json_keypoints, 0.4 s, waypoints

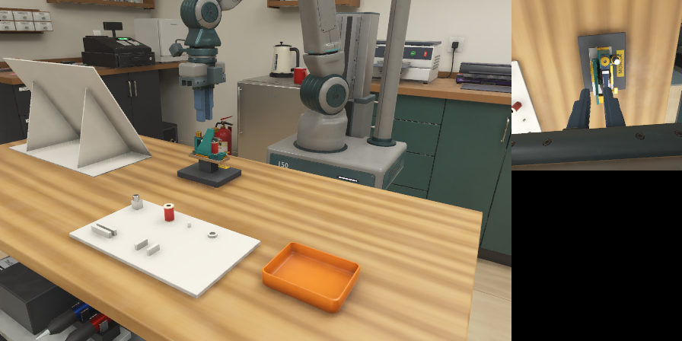R 427 -148 162, 0 0 -100, -100 0 0, 16. Base. Camera 1090 413 353, -79 -50 -36, -54 84 1
{"arm": {"points": [427.0, -147.5, 281.7, 445.3, -147.5, 161.7, 409.2, -147.6, 161.6]}, "base": [0.0, 0.0, 0.000]}

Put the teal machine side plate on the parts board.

{"arm": {"points": [428.4, -147.7, 246.4, 446.5, -147.8, 126.4, 410.4, -147.6, 126.4]}, "base": [-0.1, 0.0, 0.000]}
